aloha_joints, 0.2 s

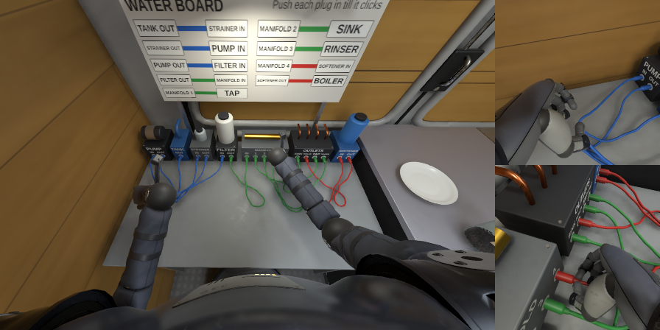R joints 22 11 -27 81 -13 -88 134, 588 -229 35, 51 17 -84, -12 -95 -27, 0, tips 17 37 106, 19 55 108, 7 44 64, -9 41 57, -21 41 51. L joints -5 12 -13 126 -34 -100 105, 438 300 146, 51 0 -86, 0 -100 0, 13, tips 18 -27 106, 17 -67 107, 6 -43 74, -10 -41 66, -21 -40 59. Torso joints 800. Base. Head -6 54. Camera 117 -7 702, 58 -6 -81, -11 -99 0
[-0.079, 0.212, -0.234, 2.200, -0.585, -1.748, 1.828, 0.14, 0.018, -0.027, 0.106, 0.017, -0.067, 0.107, 0.006, -0.043, 0.074, -0.010, -0.041, 0.066, -0.021, -0.040, 0.059, 0.375, 0.196, -0.464, 1.418, -0.228, -1.533, 2.331, 0.00, 0.017, 0.037, 0.106, 0.019, 0.055, 0.108, 0.007, 0.044, 0.064, -0.009, 0.041, 0.057, -0.021, 0.041, 0.051, 0.800, 0.000, 0.000, 0.000, -0.106, 0.948]

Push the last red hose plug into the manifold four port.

[-0.076, 0.211, -0.233, 2.194, -0.583, -1.748, 1.827, 0.14, 0.017, -0.027, 0.107, 0.017, -0.067, 0.107, 0.006, -0.043, 0.074, -0.010, -0.041, 0.066, -0.021, -0.040, 0.059, 0.368, 0.198, -0.460, 1.435, -0.235, -1.528, 2.330, 0.00, 0.021, 0.059, 0.091, 0.024, 0.033, 0.092, 0.007, 0.044, 0.063, -0.010, 0.042, 0.056, -0.021, 0.041, 0.051, 0.800, 0.000, 0.000, 0.000, -0.108, 0.948]
